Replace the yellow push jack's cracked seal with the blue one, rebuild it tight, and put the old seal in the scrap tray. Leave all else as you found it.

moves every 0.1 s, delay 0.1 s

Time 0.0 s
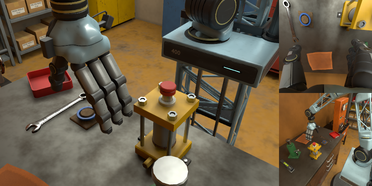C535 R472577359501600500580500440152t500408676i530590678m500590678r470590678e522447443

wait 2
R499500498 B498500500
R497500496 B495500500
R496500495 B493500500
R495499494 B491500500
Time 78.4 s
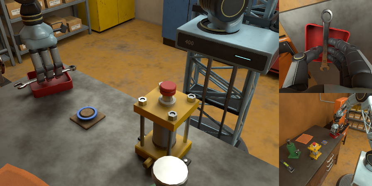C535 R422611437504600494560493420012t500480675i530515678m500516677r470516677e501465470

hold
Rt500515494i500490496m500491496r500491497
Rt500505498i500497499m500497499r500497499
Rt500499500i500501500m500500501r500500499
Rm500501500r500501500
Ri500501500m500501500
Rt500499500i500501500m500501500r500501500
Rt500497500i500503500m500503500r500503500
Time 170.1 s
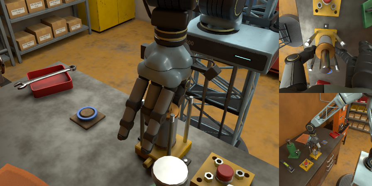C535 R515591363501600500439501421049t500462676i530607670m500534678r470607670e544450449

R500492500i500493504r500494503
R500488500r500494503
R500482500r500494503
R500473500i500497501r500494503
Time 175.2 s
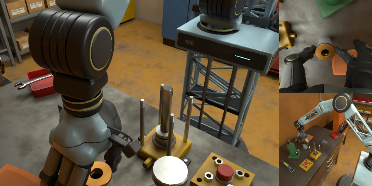C535 R480602328501600500439501421053t500460676i530595676m500536678r470595677e520476421

Rt500495500i500502499m500505500r500502499
Rt500491500i500515492m500510500r500515491
Rt500490500i500520489m500510500r500517491
Rt500495500i500519488m500506500r500516490
Ri500515489r500516489
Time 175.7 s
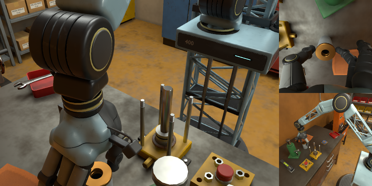C535 R480602328501600500439501421068t500453676i530608670m500545678r470607670e520476421

Ri500510492r500512491
Ri500507494r500509493
hold
R500499500r500502498
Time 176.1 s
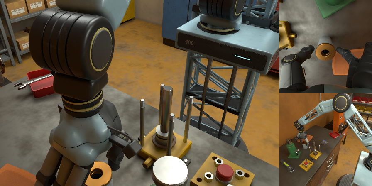C535 R480602328501600500439501421072t500451676i530623659m500546678r470622659e520476421

hold
R500495500r500502498
R500487500r500503497
R500477501
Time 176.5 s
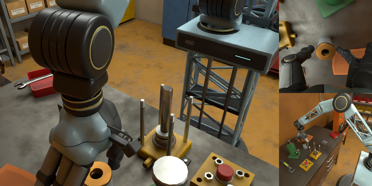C535 R480601328501600500439501421072t500451676i530624657m500546678r470622659e520476421

R501468502499501499500
R505467507497501495500r500504496
R511470514492501490500
R518472524489502485500
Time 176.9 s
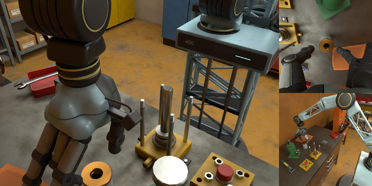C535 R482589329505600497438501422072t500451676i530624657m500547678r470622659e522471426

R524469530487502483500
R529467533487502483500
R530468534487502484500
R530470534487502484500e511476548
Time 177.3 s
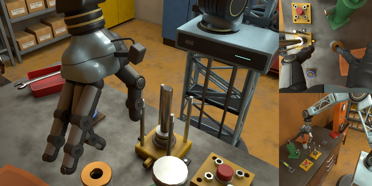C535 R492576341526594479436500423072t500451676i530624657m500547678r470622659e521461445

R530472534487502483500e515479544
R531474534486502482500e515482541
R531478534486502482500e513485539
R529486533486502482500
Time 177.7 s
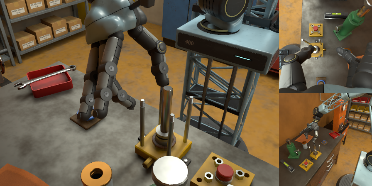C535 R505564354544581461433500425072t500451676i530624657m500547678r470622659e527451464

R523501527487502484500
R516516519489501487500
R508530510493500491500
R503533503
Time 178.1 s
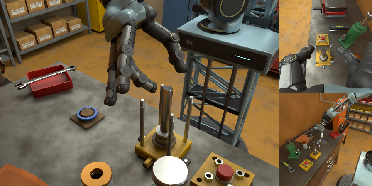C535 R514565363556564447432500427072t500451676i530624657m500547678r470622659e528449474

R501527500
R500517500
R500509501
R500505500
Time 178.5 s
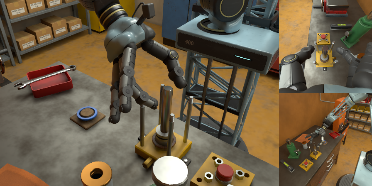C535 R514575364558561447432501427072t500451676i530624657m500547678r470622659e519453473

hold
hold
hold
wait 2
R501509500
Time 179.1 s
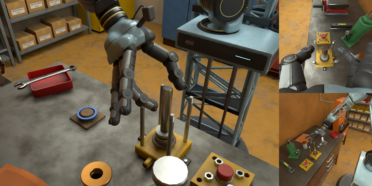C535 R514576364558562447432501427072t500451676i530624657m500547678r470622659e518454472

R501519499m500499500r500503498
R501529499t500501500r500504496
R501535499r500502498
R501538500
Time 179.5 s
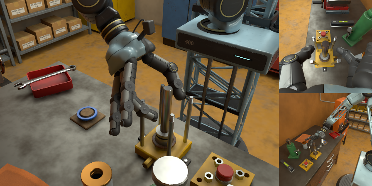C535 R515584363558561447432501427072t500451676i530624657m500546678r470624657e513457471

R499539500
R499539501
R500537501
R500530500
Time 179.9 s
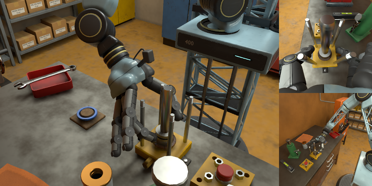C535 R515600363559561447432501427071t500452676i530624657m500546678r470625657e501466467

R500521500
R500512500
R500506501
hold
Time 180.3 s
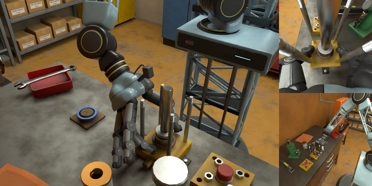C535 R515608363558561447432501427071t500452676i530624657m500546678r470625657e495472465

hold
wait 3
R501501499t500502500m500498500
R501502499t500506500i500497503m500491499r500497503
R501503499t500501500i500501500m500499500r500499500
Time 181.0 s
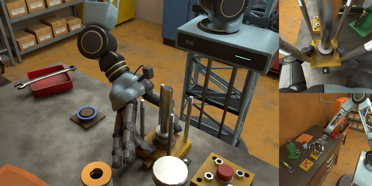C535 R515609363558562447432501427070t500452676i530624657m500546678r470625657e494472465

R500502500t500508499i500497502m500490498r500497502
R500501500t500499500i500501499m500502500r500501499
Rt500501500m500499500
Rt500503500m500501501
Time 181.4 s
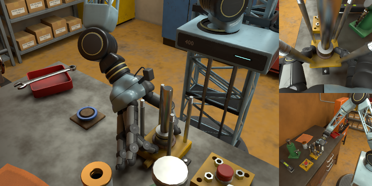C535 R515610363558562447432501427059t500457676i530620661m500539677r470619662e494473464

Rt500505500m500500501
hold
R500501500t500505500
Rt500504499i500501499m500492498
Rt500514497i500498501m500477494r500498501
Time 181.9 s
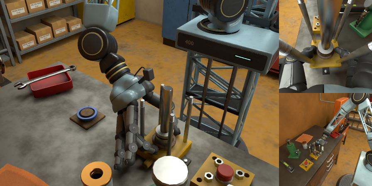C535 R515610363558561447432501427058t500459676i530623659m500540678r470623659e494473465

Rt500523493i500495504m500464488r500495504
Rt500526493i500493506m500463487r500492506
Rt500527492i500494505m500462486r500494505
Ri500495503m500462487r500496503
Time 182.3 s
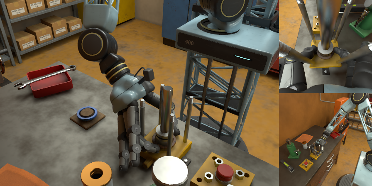C535 R515610363558561447432502427052t500461675i530614666m500536677r470612667e494473464

R499499500i500495503r500498501
R499498500
R499496500i500502499r500498501
R499494501r500495503
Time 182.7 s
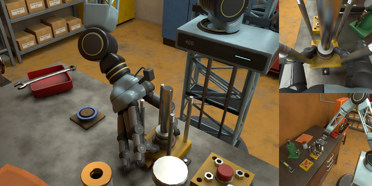C535 R515610363558562447432501427051t500461675i530604673m500536677r470608670e494473464

R500493501
R500492501i500502498r500495503
R500493500
R500493500
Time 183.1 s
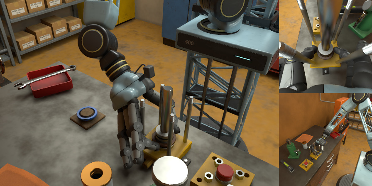C535 R515607363558562447432501427051t500462675i530606672m500536677r470603673e495471465

R500494500
R500495501t500520495i500503498m500470491r500499501
Rt500507499i500502499m500489498r500499500
Rt500499500i500501499m500499500r500500499
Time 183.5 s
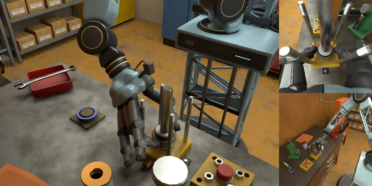C535 R515605363558561447432501427052t500462675i530602674m500536678r470603673e496470465

R500500500t500501500m500499500r500501499
Rt500501500
Rt500501500i500514490m500498500r500522485
Rt500505499i500519487m500491498r500518487
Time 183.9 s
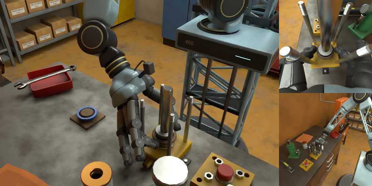C535 R515606363558562447432501427055t500460676i530603673m500538678r470604672e497470465

Rt500510498i500509494m500484496r500507495
Rt500513497i500496503m500480495r500494505
Rt500512498m500483496r500492506
Rt500511498i500492505m500484497r500492506
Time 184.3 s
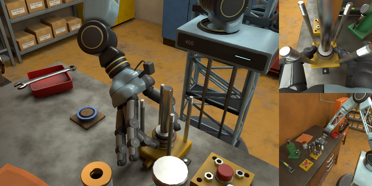C535 R515606363558562447432501427053t500461675i530613666m500536677r470615665e497470465

Rt500509499i500493504m500487498r500495503
R500497500t500508499i500494504m500488498
R500495500t500507499i500493504m500489498r500502498
R501493500t500506499i500494503m500490498
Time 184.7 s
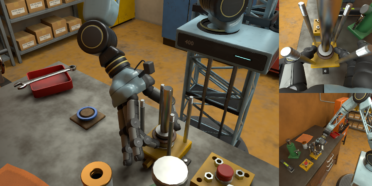C535 R515605363558562447432501427053t500461676i530605672m500537678r470604673e497470466

R501491500t500505499i500497501m500491498
R500482500i500498501m500492499r500506496
R500472500i500497501r500507495
R500463501i500498501
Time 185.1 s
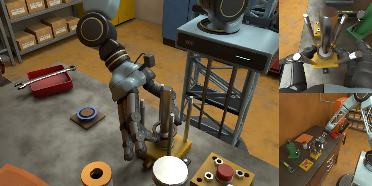C535 R515599363558562447432501427054t500461676i530600674m500537678r470603673e500467467

R500459500
R500457500
R501457500
R501458500
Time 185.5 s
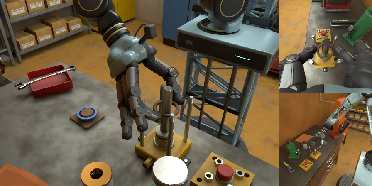C535 R515583363558562447432501427054t500461676i530598675m500538678r470603673e512458470

R500461500
R500470500t500505499i500501499r500507495
R500480500
R500490500
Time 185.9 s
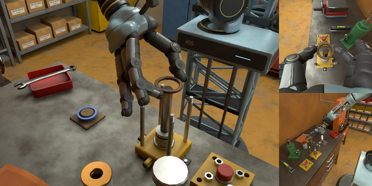C535 R515568363558562447432501427054t500461676i530598675m500538678r470603673e523451474

R499496499i500501499r500507495
hold
Ri500501500
hold
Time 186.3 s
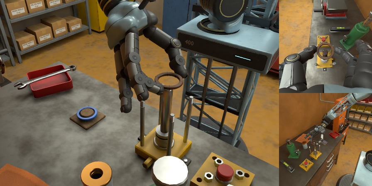C535 R515567363558562447432501427054t500461676i530599674m500538678r470604673e525450474

hold
R496492501501500502500
R491486500503500504500
R481488500506500508500
R471500499508500511500
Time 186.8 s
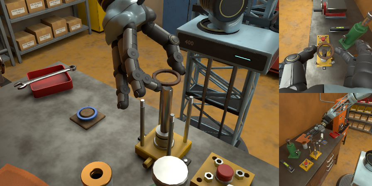C535 R513564363556564448432501427054t500461676i530600674m500538678r470604673e527449475

R462516498508500513500
R458530499508501513500
R459539499508501512500
R462543499508501511500
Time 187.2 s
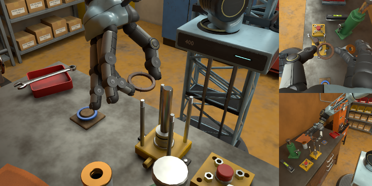C535 R499569363545578456432498427054t500461676i530600674m500538678r470604673e525451471

R466546499507501511500
R468549499507501511500
R472551500506501510500
R476551499506501510500
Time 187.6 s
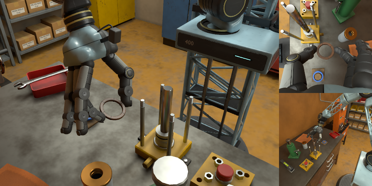C535 R484588363533587464432495427054t500461676i530600674m500538678r470604673e516457462

R482547500505501509500
R489540499504500507500
R495529500502500504500
R498520500501500503500
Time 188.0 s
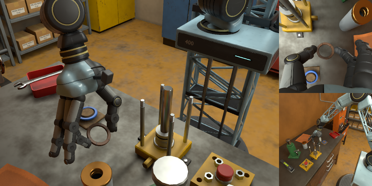C535 R476607363523593470432493427054t500461676i530600674m500538678r470604673e509464453

R499514501
R500511500
R499509500
R500506500
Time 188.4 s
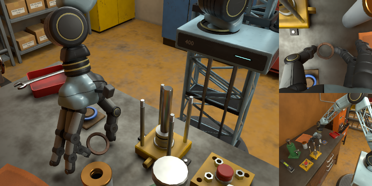C535 R475614363521593471432492427054t500461676i530600674m500538678r470604673e507467451

hold
hold
Rt500503500m500493499r500505497
Rt500501500m500498500r500502499
